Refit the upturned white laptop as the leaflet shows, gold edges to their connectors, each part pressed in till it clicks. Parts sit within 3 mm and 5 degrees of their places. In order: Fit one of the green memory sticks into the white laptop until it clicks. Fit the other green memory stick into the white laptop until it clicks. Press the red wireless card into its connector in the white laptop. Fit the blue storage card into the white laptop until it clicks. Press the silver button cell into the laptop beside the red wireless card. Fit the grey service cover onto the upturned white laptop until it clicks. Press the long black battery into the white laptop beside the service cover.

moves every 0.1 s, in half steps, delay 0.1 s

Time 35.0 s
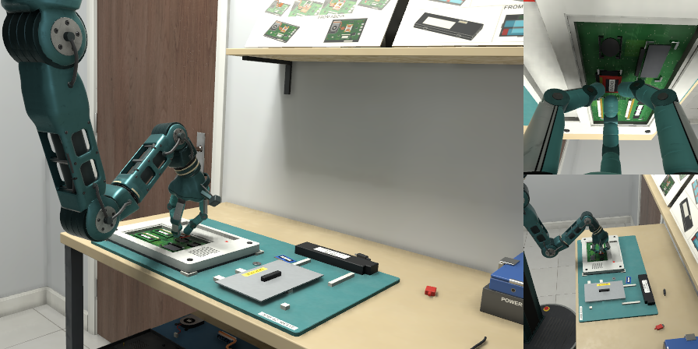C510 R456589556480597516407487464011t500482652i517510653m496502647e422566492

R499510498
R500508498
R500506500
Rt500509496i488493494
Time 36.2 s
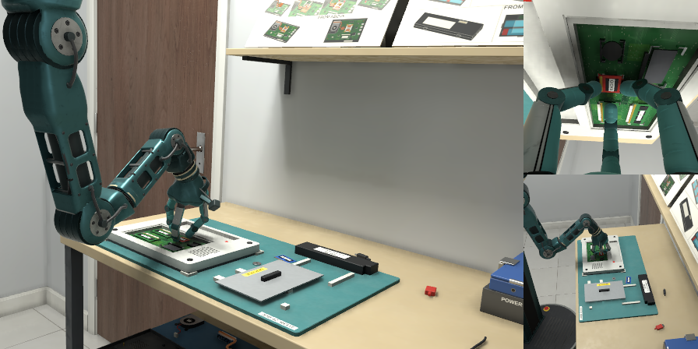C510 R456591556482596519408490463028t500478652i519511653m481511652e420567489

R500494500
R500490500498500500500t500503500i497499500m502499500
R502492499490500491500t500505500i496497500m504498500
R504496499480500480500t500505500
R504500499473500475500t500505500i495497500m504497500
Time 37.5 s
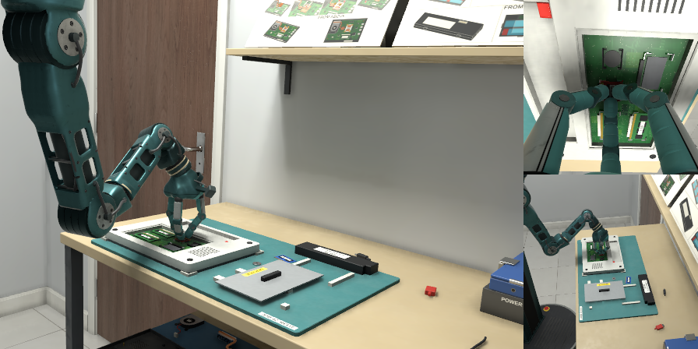C510 R457591555500600500407500464005t500489652i509505652m490506652e419566495

Rt500504500i496498500m504498500
Rt500502499i498499499m502499499
Rt500506497i493496496m507496496
R500506500t500509495i489493493m511494493
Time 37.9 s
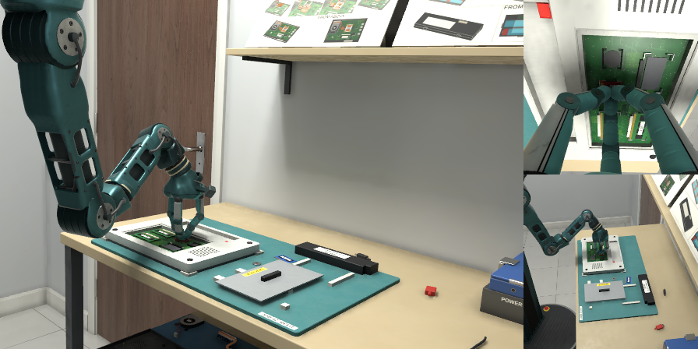C510 R457591555500600500407500464000t500492653i507504653m493504653e419566495

R500514500t500510495i487493493m512493493
R498522500
R498532500
R498540500
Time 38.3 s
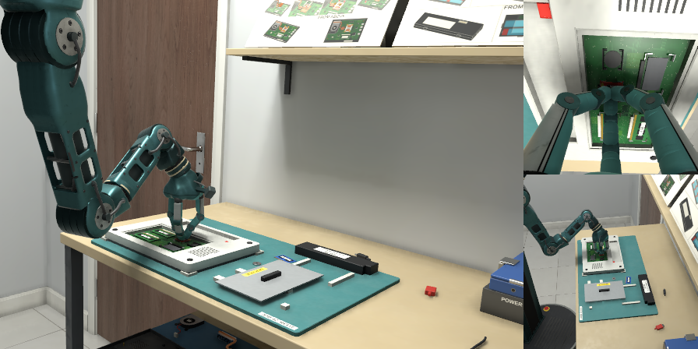C510 R457592555501600501407501464000t500493652i506504652m494504652e419566495

hold
R500536502
R500522502
R500506502
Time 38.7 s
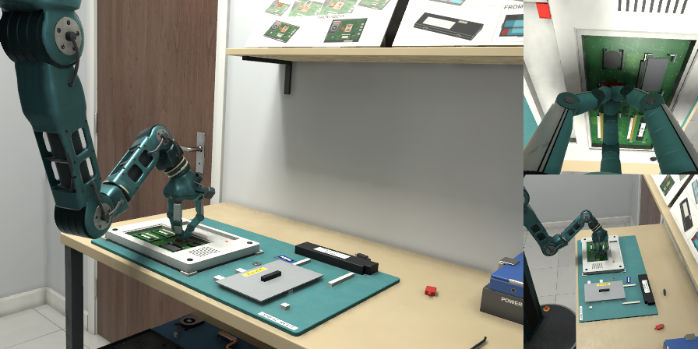C510 R457592555501600501407502464000t500493652i506504652m494504652e419566494

R498504500
R498504500
R498504500
hold
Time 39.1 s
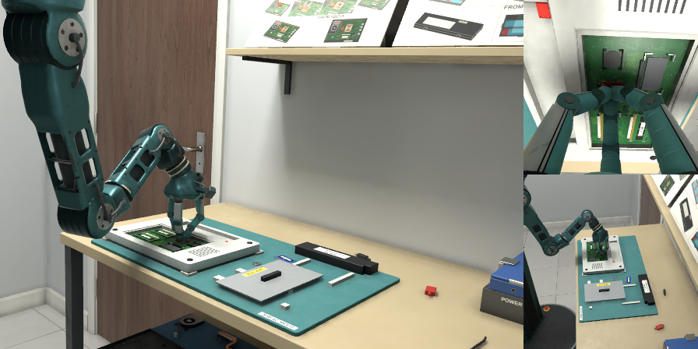C510 R457592555500600500407500464000t500493652i506503652m494504652e419566495

R498502500502500499500
R497488503519502488500
R492470508543508478500i489494493
R483448525570514470500t500500498i497498496m503498496
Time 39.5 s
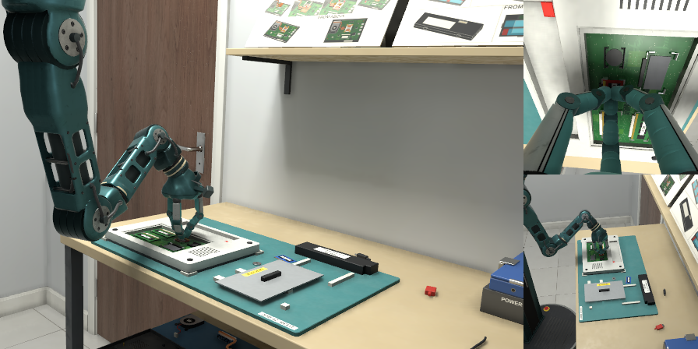C510 R457590556506599509406508466000t500493652i506504653m494504652e418567492

R472434544587518469500t500484500i513507500m487507500
R463420573584518480500t500478500i523513500m477513500
R457414596568516499500t500475501i523513501m477513501
R456414615545516518500
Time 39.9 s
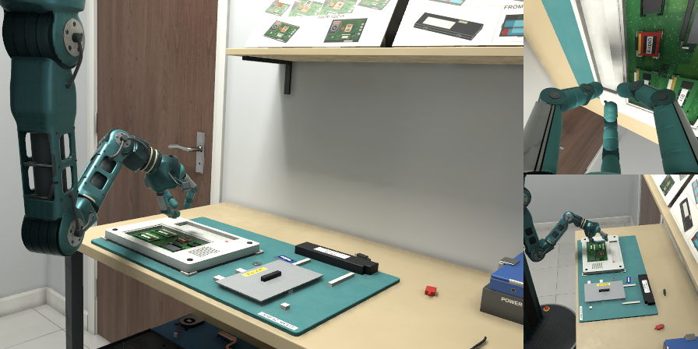C510 R451575568525578558407537491031t500476652i520512652m480512652e411569476

R456422617525518531500
R458438607514518535500
R463456588509516531500
R476476554505514522500
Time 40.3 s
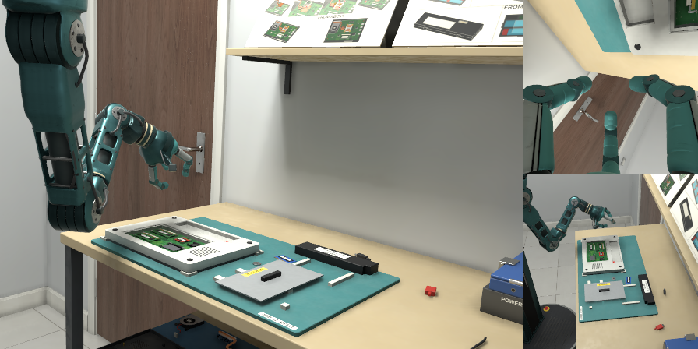C510 R442560591519571568402518509054t500464653i530518652m469518652e411565499

R490492524503510513500
R497500505
hold
hold
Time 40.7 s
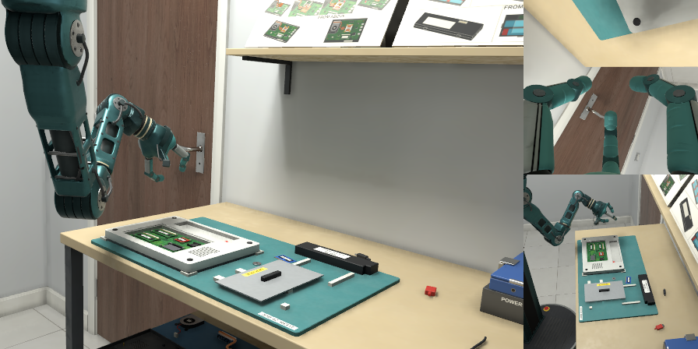C510 R440558596517571569402509515054t500464653i531518652m469518652e411561509

R500502500500500500500
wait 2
B497500494
B491500483
B484500468
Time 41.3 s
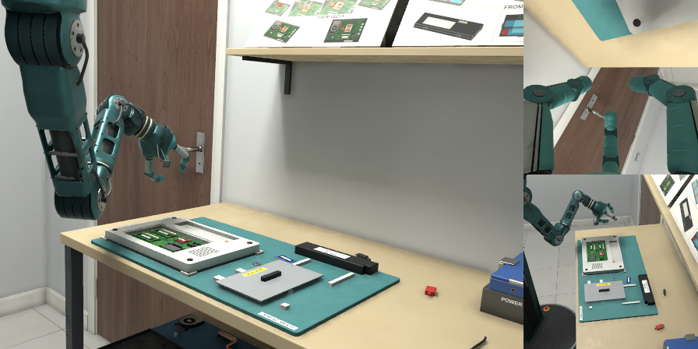C510 R441558596518571568402509516054t500464653i531518652m469518652e411561509

R499498496 B478501456
B473501445
R500498498 B469502437
B465502430
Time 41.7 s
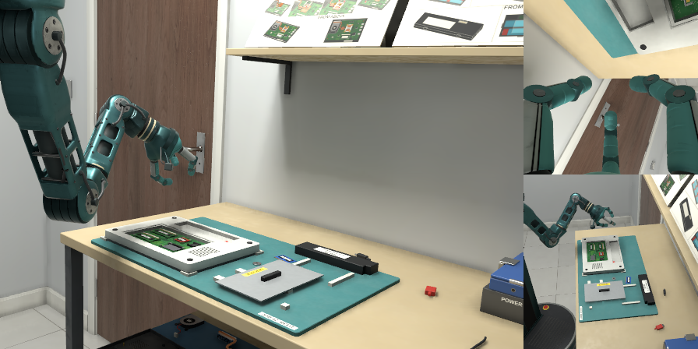C510 R449558584527571565405509529054t500464653i531518652m469518652e408561503

R502500500 B462503425
B460503422
B460503420
B460503422
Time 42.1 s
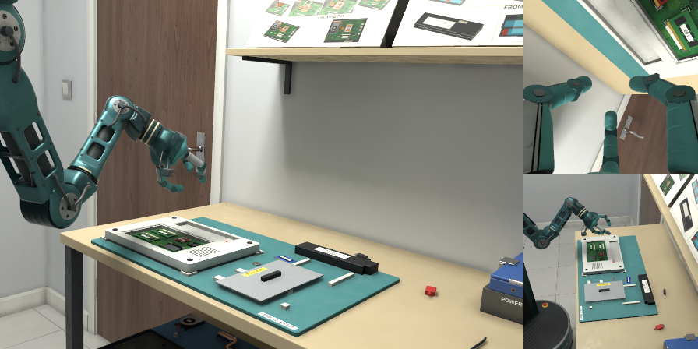C510 R460558563540571558413509549054t500464653i531518652m469518652e402561493

B462503425
B465503430
B469502438
B473502448
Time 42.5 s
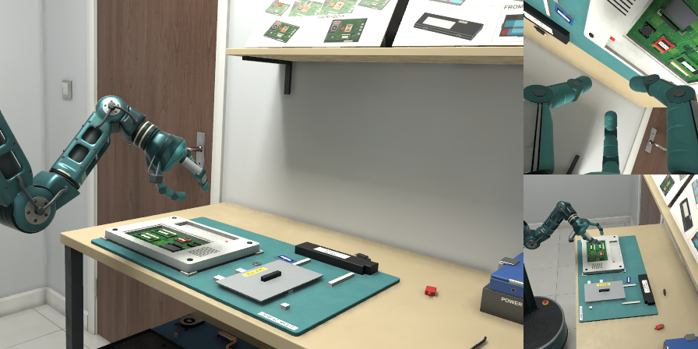C510 R465558540552571548426509567054t500464653i531518652m469518652e393561484

R501500502 B478501458
B484501468
B490501481
R503502501 B497501492
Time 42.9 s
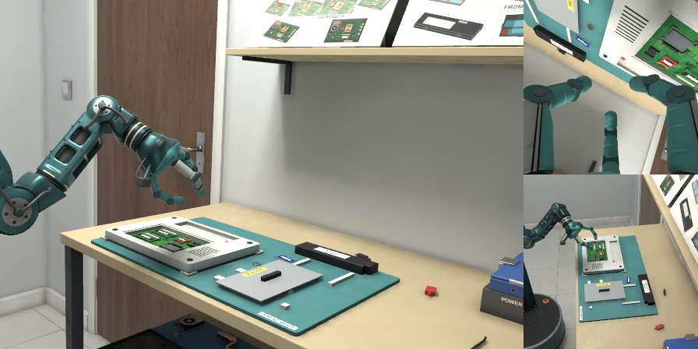C510 R465558528557571542434509575054t500464653i531518652m469518652e387561480

R501502502 B507501497
B517501496
B528500491
B538500486
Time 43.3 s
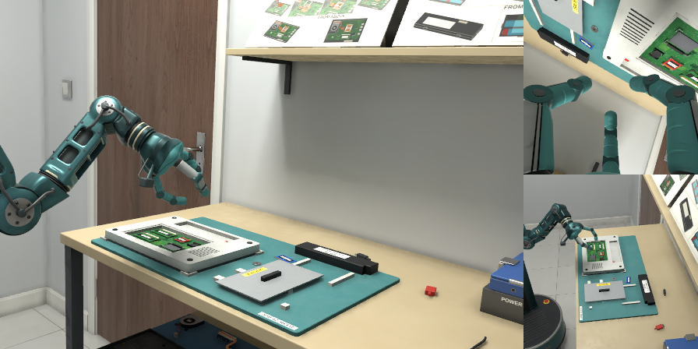C510 R468558527558571541435509575054t500464653i531518652m469518652e389561479

B547500483
B554499482
B561499480
B566499480
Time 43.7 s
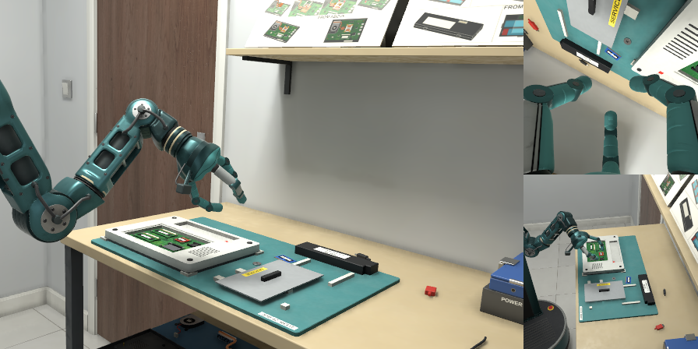C510 R491558516559571539438509578054t500464653i531518652m469518652e408561473

B569499481
R503500498 B570498479
B571498479
B569498481
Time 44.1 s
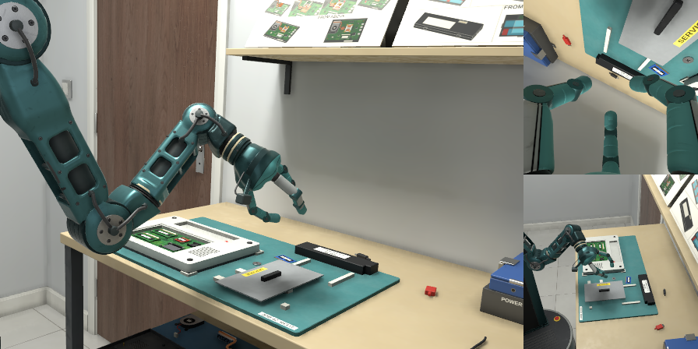C510 R523558500561571535442509581054t500464653i531518652m469518652e436561462

B566499483
R498500501 B560499485
B553499486
B545499488
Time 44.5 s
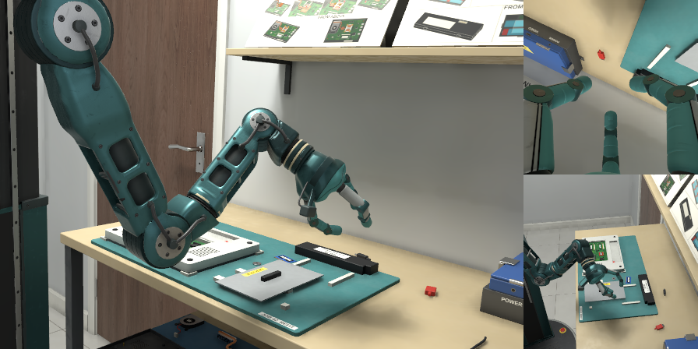C510 R551558484563571532446509584054t500464653i531518652m469518652e463561450

B537499491
B527499494
B516499497
B506499501
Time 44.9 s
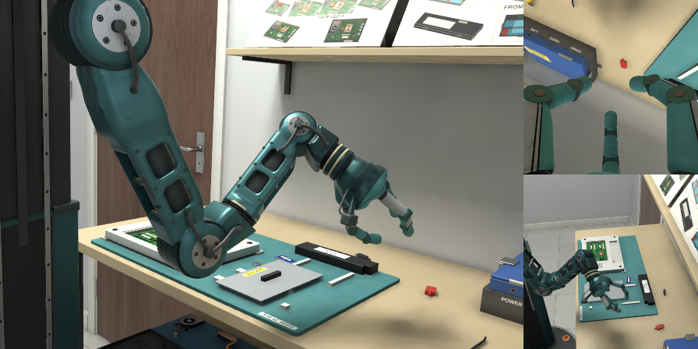C510 R565558475563571531449509585054t500464653i531518652m469518652e478561442

B500499511
B499499525
R497498502 B499499541
B500499553
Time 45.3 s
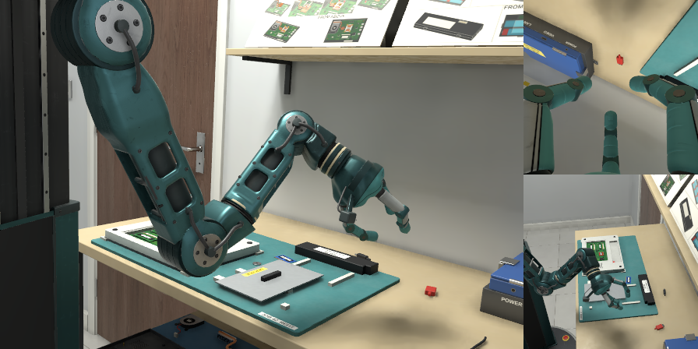C510 R563558481562571533445509583054t500464653i531518652m469518652e479561443

R501502502 B500499563
B501499571
B500499575
B500499576
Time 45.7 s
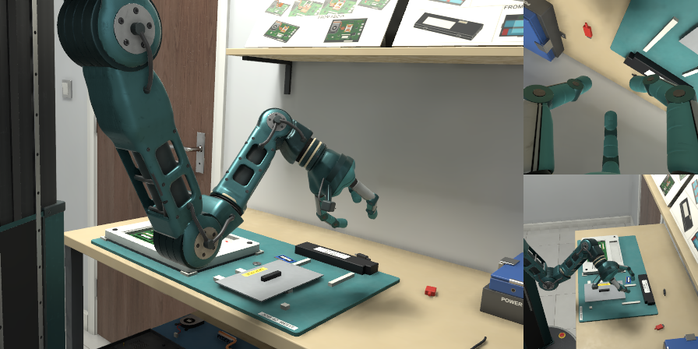C510 R551558505555571544431509571054t500464653i531518652m469518652e475561451

B500499573
B500499567
B500499559
B501499547
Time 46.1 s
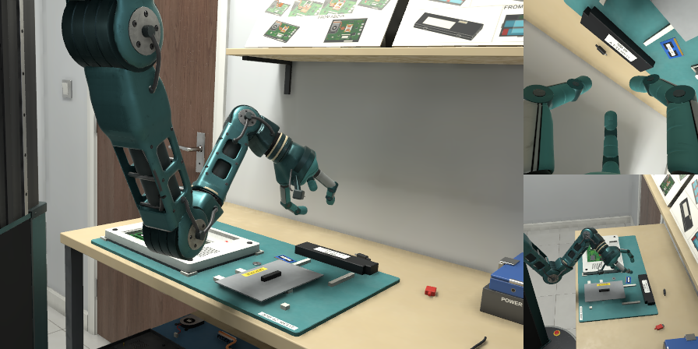C510 R532558527545571555417509556054t500464653i531518652m469518652e469561459

B501499534
B500499519
R504500498
hold
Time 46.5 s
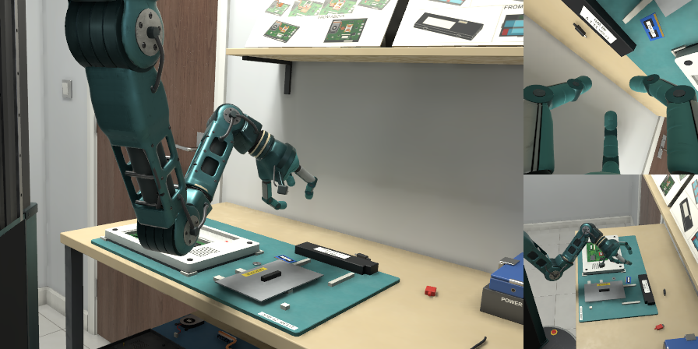C510 R523558536540571558413509548054t500464653i531518652m469518652e465561463

hold
hold
hold
hold
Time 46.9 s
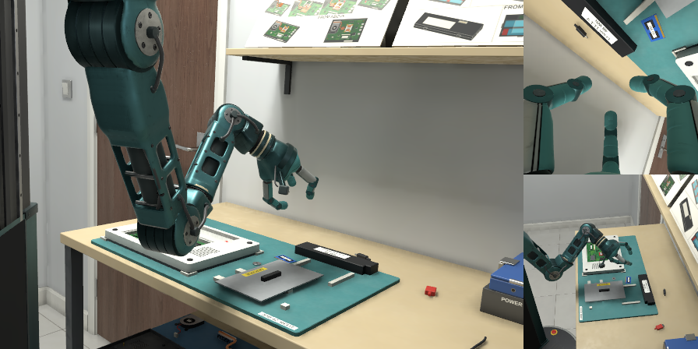C510 R523558535540571558413509548054t500464653i531518652m469518652e466561463

hold
B500500500 E506500
E526500
E557500
E591500
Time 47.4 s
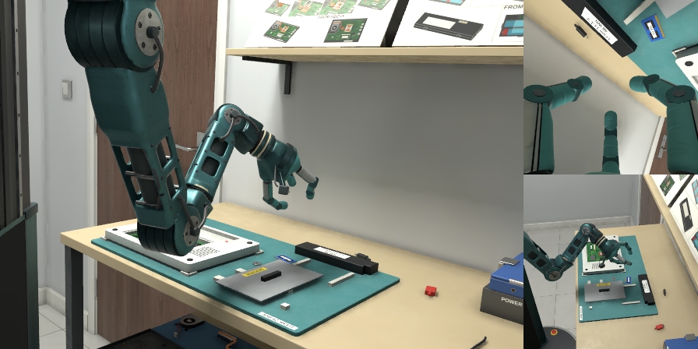C510 R523558535540571558413509548054t500464653i531518652m469518652e466561463

E621500
E643500
E655500
E656500
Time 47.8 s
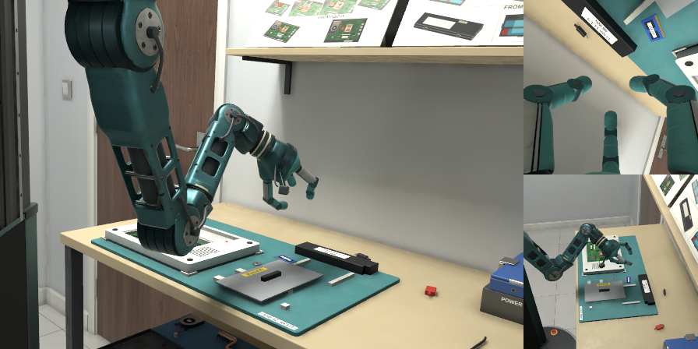C510 R523558535540571558413509548054t500464653i531518652m469518652e466561463

E645500
E624500
E594500
E558500
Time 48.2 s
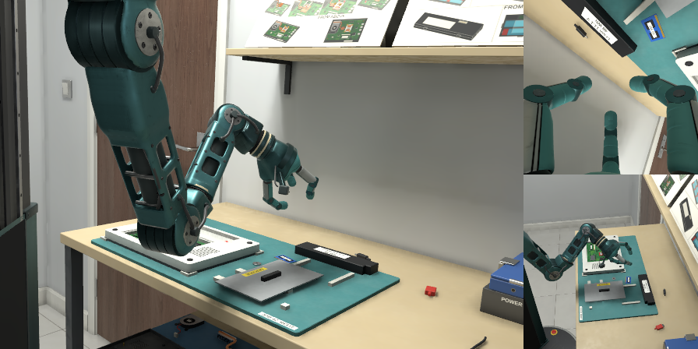C510 R523558535540571558413509548054t500464653i531518652m469518652e466561463

hold
hold
hold
hold
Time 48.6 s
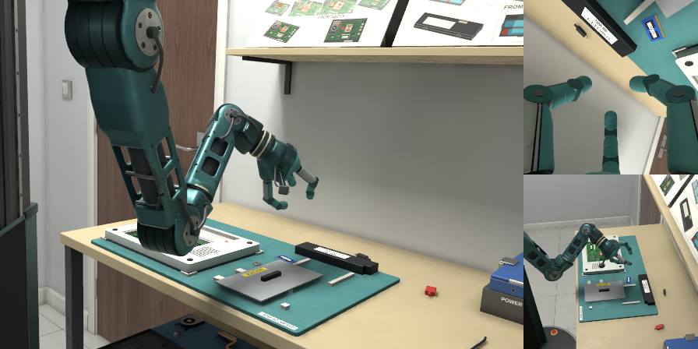C510 R523558535540571558413509548054t500464653i531518652m469518652e466561463

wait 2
R501514502478500515500
R500528506454500531500
R499540513438498540500
R494552517432496545500
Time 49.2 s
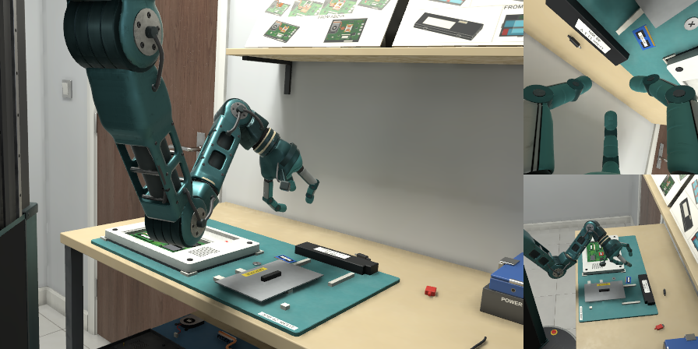C510 R523561535532582547412507547054t500464653i531518652m469518652e469557470

R487566516445494539500
R482582514465494527500
R483584511475494523500
R487566512472496526500
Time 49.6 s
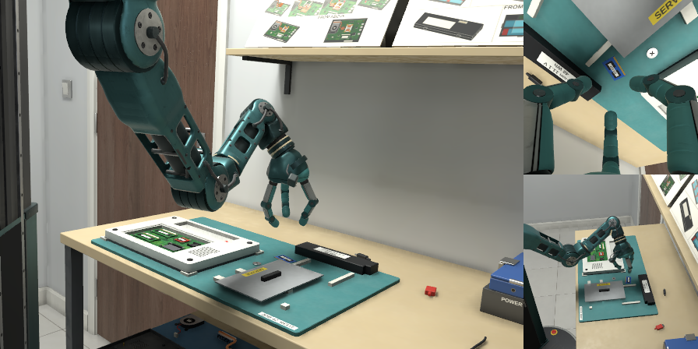C510 R520576538506599512409501542054t500464653i531518652m469518652e476546483

R494550513470496532500
R499542509473498528500
R501532504478498522500
R499516498488500513500
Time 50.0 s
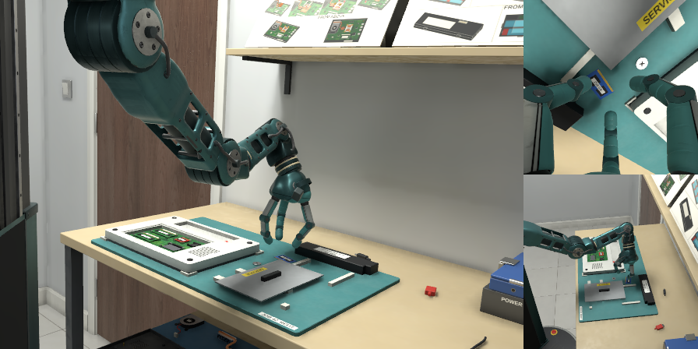C510 R518587540486599491409491540054t500464653i531518652m469518652e482534492

hold
R499500496500500500500
hold
R498504501
